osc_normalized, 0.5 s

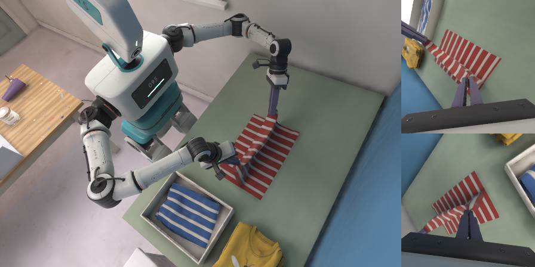R 524 -44 132, 19 38 -90, -61 -68 -41, 3. L 536 232 131, 17 -48 -86, -59 65 -47, 9. Base. Camera 770 -321 1004, -43 30 -85, 80 57 -20

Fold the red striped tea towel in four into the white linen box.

[0.066, 0.000, 0.081, 0.036, -0.015, -0.041, 0.91, 0.045, 0.000, 0.080, -0.025, -0.010, 0.069, 0.91, 0.000, 0.000, 0.000]
